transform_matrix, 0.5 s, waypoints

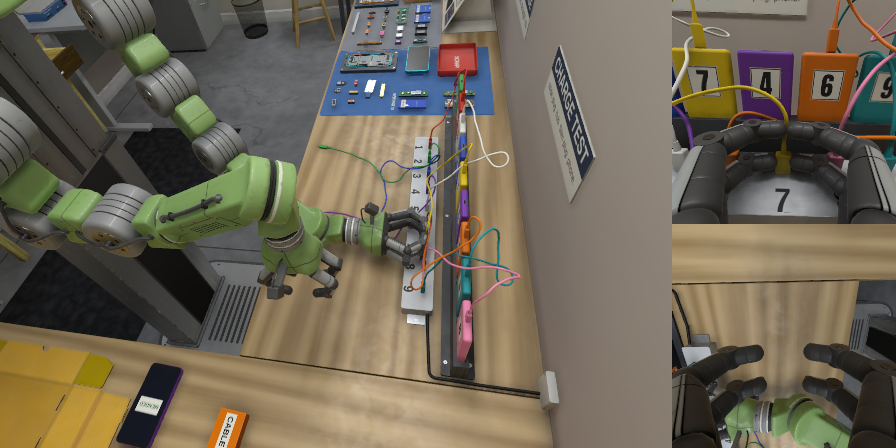R 515 -222 156, 0 0 -100, -100 1 0, 36, tips 18 -26 130, 18 26 130, -18 26 130, -18 -26 130. L 729 -37 65, 100 -1 -4, -1 -100 1, 0, tips 18 9 129, 18 -6 128, -18 -14 130, -18 13 130. Base. Camera 707 -531 756, -21 59 -78, 98 17 -14
right matrix: -0.005 -1.000 0.004 0.515 -1.000 0.005 0.001 -0.222 -0.001 -0.004 -1.000 0.156; gripper: 0.036; thumb: 0.018 -0.026 0.130; index: 0.018 0.026 0.130; middle: -0.018 0.026 0.130; ring: -0.018 -0.026 0.130
left matrix: 0.041 -0.005 0.999 0.729 0.006 -1.000 -0.006 -0.037 0.999 0.006 -0.041 0.065; gripper: 0.000; thumb: 0.018 0.009 0.129; index: 0.018 -0.006 0.128; middle: -0.018 -0.014 0.130; ring: -0.018 0.013 0.130
base: 0.000 0.000 0.000

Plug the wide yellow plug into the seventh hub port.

right matrix: -0.001 -1.000 0.003 0.516 -1.000 0.001 0.001 -0.248 -0.001 -0.003 -1.000 0.156; gripper: 0.037; thumb: 0.018 -0.026 0.131; middle: -0.018 0.026 0.131; ring: -0.018 -0.026 0.131
left matrix: 0.048 -0.006 0.999 0.707 0.004 -1.000 -0.006 -0.036 0.999 0.005 -0.048 0.069; gripper: 0.055; thumb: 0.018 0.036 0.136; index: 0.018 -0.038 0.138; middle: -0.018 -0.038 0.138; ring: -0.018 0.039 0.138
